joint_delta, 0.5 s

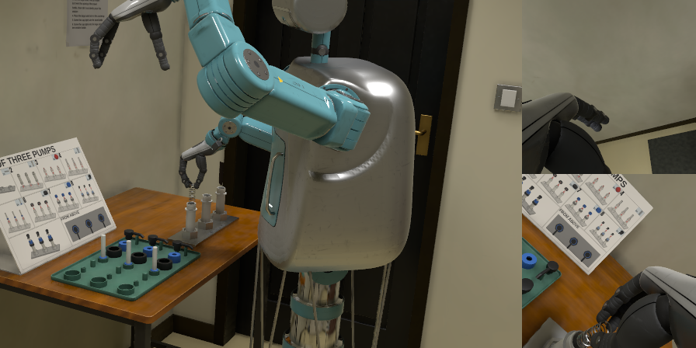R joints -30 31 39 130 31 -74 24, 292 -495 175, 0 -1 -100, 87 -49 1, 11, tips 15 33 124, 21 59 125, 4 60 125. L joints 114 44 -55 106 83 -114 56, 433 224 605, 0 0 -100, -100 0 0, 96, tips 15 12 123, 21 -106 124, 4 -106 125. Torso joints 370. Base. Camera 357 1535 761, -13 -96 -26, -99 11 7

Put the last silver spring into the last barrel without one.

R503466452447453574483489t501510497i499494498m500497499 B500500500
